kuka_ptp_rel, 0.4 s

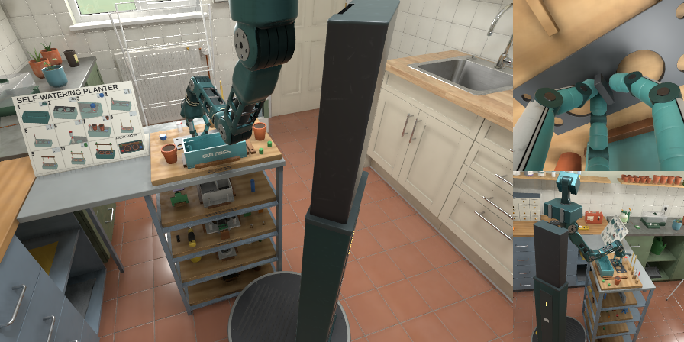R joints 34 27 84 14 -73 160, 518 -260 46, 0 1 -100, -97 23 0, 10, tips 0 -8 153, 19 11 153, -8 5 153. Torso joints 773. Base. Camera -188 588 661, 36 -71 -61, -90 -43 -4

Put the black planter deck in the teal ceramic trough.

PTP_REL {A1 -0.02, A2 -0.02, A3 0.06, A4 -0.02, A5 -0.02, A6 0.02}
GRIP(0.0)
SET_thumb({thumb_x 0.0, thumb_y 6.8, thumb_z -4.3})
SET_index({index_x -12.6, index_y -7.7, index_z -5.4})
SET_middle({middle_x 9.5, middle_y -5.0, middle_z -6.6})
